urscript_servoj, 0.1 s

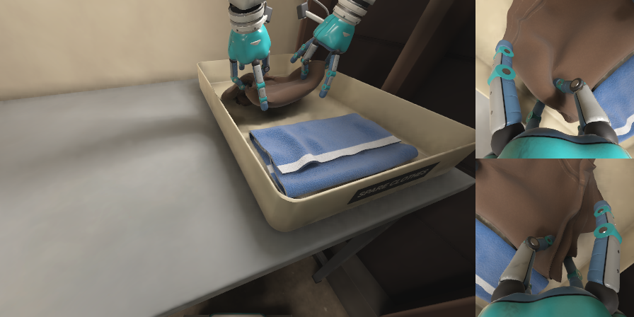R joints 79 34 -78 47 -77 63 -88, 649 -183 890, 17 31 -94, 38 -90 -23, 5, tips 0 -8 123, 76 0 122, 0 11 122, -76 0 122. L joints 95 10 -100 51 -84 54 -12, 593 -34 886, 30 -14 -94, 25 -94 22, 3, tips 0 6 122, 79 0 121, 0 -11 121, -79 0 121. Torso joints 448. Base. Head 0 43. Camera 160 0 1046, 73 0 -68, 0 -100 0
servoj([1.3759, 0.5946, -1.3571, 0.8151, -1.3370, 1.0990, -1.5296]) # right
rq_move(245) # right
set_thumb([0.000, -0.008, 0.123]) # right
set_index([0.076, 0.000, 0.122]) # right
set_middle([0.000, 0.011, 0.122]) # right
set_ring([-0.076, 0.000, 0.122]) # right
servoj([1.6562, 0.1765, -1.7454, 0.8978, -1.4584, 0.9366, -0.2009]) # left
rq_move(248) # left
set_thumb([0.000, 0.006, 0.122]) # left
set_index([0.079, 0.000, 0.121]) # left
set_middle([0.000, -0.011, 0.121]) # left
set_ring([-0.079, 0.000, 0.121]) # left
set_torso([0.448])
set_base([0.000, 0.000, 0.0000])
set_head([0.0010, 0.7506])

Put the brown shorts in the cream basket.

servoj([1.3699, 0.5712, -1.3783, 0.7824, -1.3298, 1.1622, -1.5275]) # right
rq_move(255) # right
set_thumb([0.000, 0.018, 0.104]) # right
set_index([0.075, 0.000, 0.123]) # right
set_middle([0.000, -0.021, 0.096]) # right
servoj([1.6168, 0.1536, -1.7103, 0.8479, -1.4010, 0.9751, -0.2634]) # left
rq_move(255) # left
set_thumb([0.000, -0.017, 0.104]) # left
set_middle([0.000, 0.018, 0.097]) # left
set_base([0.000, 0.000, 0.0002])
set_head([-0.0005, 0.7499])
